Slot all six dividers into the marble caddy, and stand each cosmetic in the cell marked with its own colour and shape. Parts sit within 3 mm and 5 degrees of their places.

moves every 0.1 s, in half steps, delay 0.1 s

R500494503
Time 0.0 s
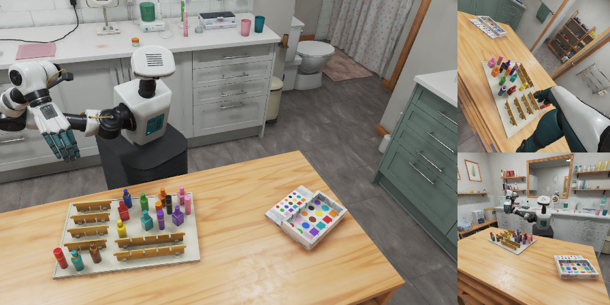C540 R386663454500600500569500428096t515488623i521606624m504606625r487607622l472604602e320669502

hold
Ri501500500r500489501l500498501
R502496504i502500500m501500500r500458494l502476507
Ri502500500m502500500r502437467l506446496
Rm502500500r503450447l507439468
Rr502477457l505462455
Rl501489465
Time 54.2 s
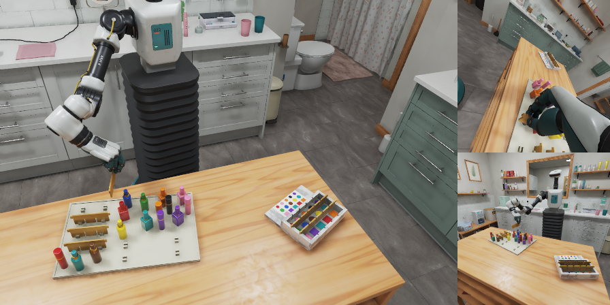C540 R415690459503600500600497501000t514540625i524552626m506555625r490542556l478542551e377670529

hold
B503501505
B509502514
B516504524
B523506534
Ri498492497r500501499 B529508543
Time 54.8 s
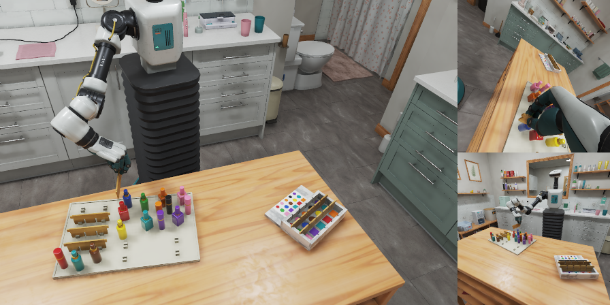C540 R422689457504600500600496505000t514540625i524552626m506555625r490542556l478542551e383670524

B533509551
B537511558
R500498503 B541512564
B544513568
B546514571
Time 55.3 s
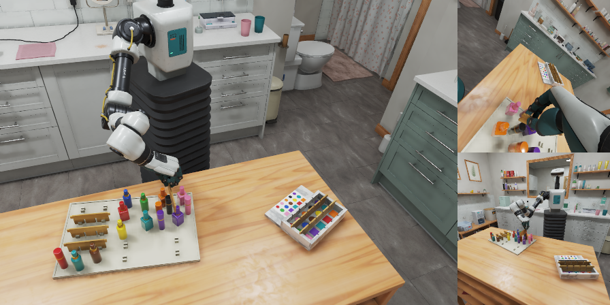C540 R468690444504600501597496524000t515540625i525553626m506555625r490543556l478542551e416670503

B547514573
B546514571
B546514570
B543513567
B540512563
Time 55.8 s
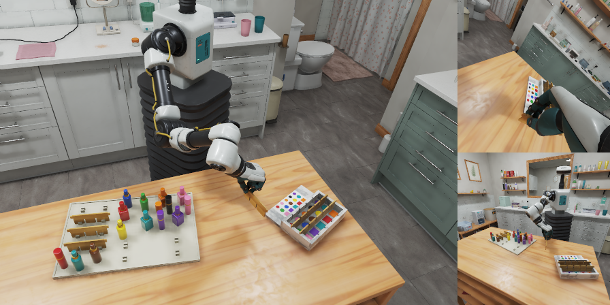C540 R532690441503600502587497549000t515540625i525553626m506555625r490543556l478542551e465670485

B537511557
B532509549
B527507542
B521505533
Rt504517494m499491495 B515504523
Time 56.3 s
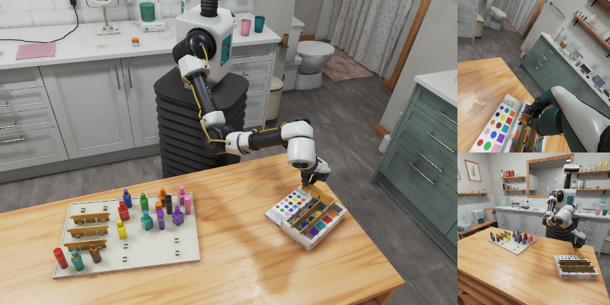C540 R579690451502600502576497565000t515540625i525553626m506555625r490543556l478542551e504670480

B508502513
hold
hold
hold
hold
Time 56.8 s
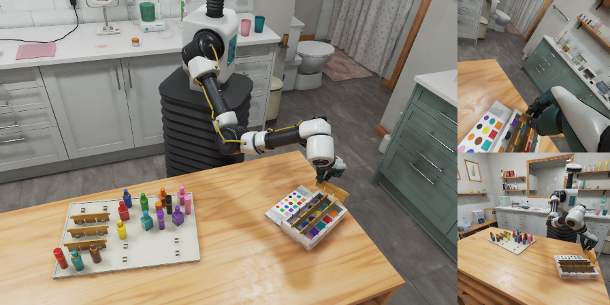C540 R588690455503600502573497569000t515540625i525553626m505554625r490543556l478542551e513670480

hold
hold
hold
hold
hold
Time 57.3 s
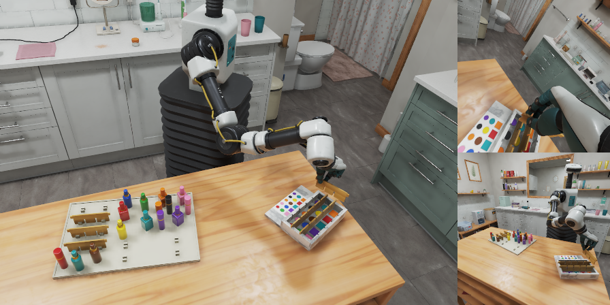C540 R589690455503600502573497569000t515540625i525553626m505554625r490543556l478542551e514670480

hold
hold
hold
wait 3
R500510503498504499500
R500524503497508498500
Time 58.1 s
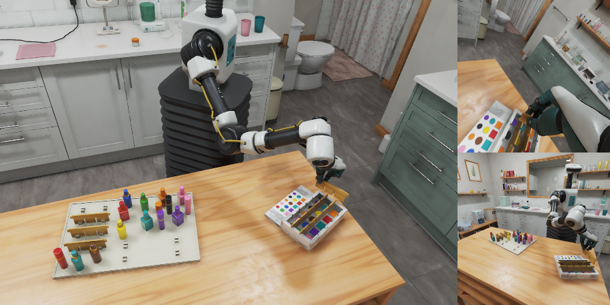C540 R589690455503600502573496569000t515540625i525553626m505554625r490543556l478542551e513670480

R500540503496508495500
R500542503496508495500
R499536502498506496500
R498522503498504499500
R499508504498502499500
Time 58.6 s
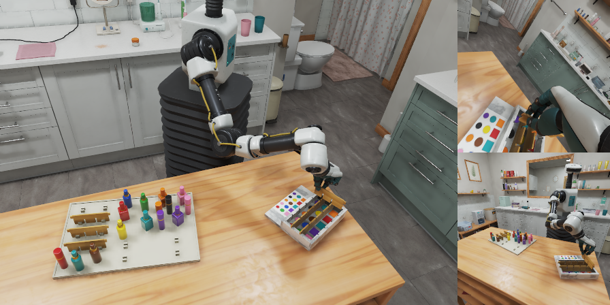C540 R589700455506600500577496564000t515540625i525553626m505554625r490543556l478542551e509675482

R499500504
hold
Rt502517494i497491497m500492496
hold
hold
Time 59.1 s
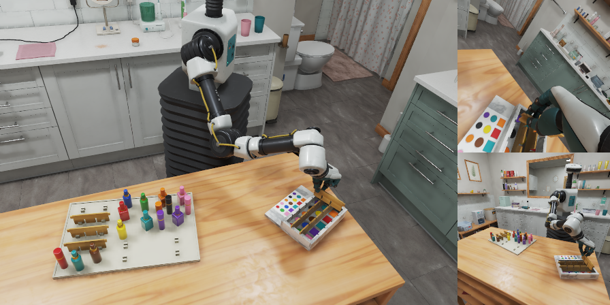C540 R589701455506600499577496563000t515540625i525553626m505554625r490543556l478542551e509676483

hold
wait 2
R499504502502500501500
R499512502505500504500
R499516502
R498516503
